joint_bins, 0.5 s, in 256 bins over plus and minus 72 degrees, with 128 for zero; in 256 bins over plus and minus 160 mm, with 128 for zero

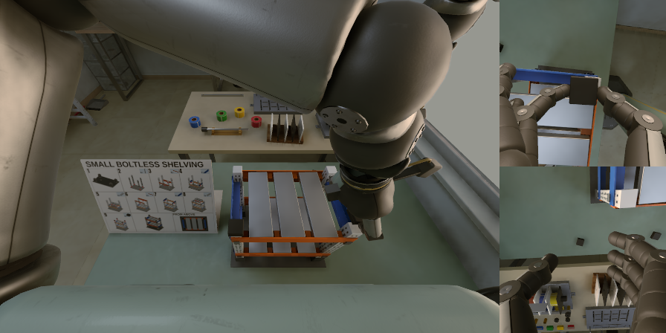R joints 150 44 -133 111 -81 38 53, 468 -300 1121, -1 0 -100, -1 100 0, 59, tips 0 -39 145, 23 38 147, 0 38 147, -23 38 146. L joints 126 -4 -86 115 -53 16 -133, 267 -223 1089, 1 -41 -91, -100 -4 1, 28, tips 0 25 145, 23 -81 143, 0 -21 147, -23 -81 144. Torso joints 698. Base. Head 0 52. Camera 129 -3 1418, 62 0 -79, 0 -100 0

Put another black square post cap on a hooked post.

128 128 128 128 128 128 128 120 128 128 128 128 128 128 128 128 128 128 128 128 126 126 127 129 130 125 127 26 128 128 128 128 126 127 128 128 128 128 126 128 128 128 128 128 128 128
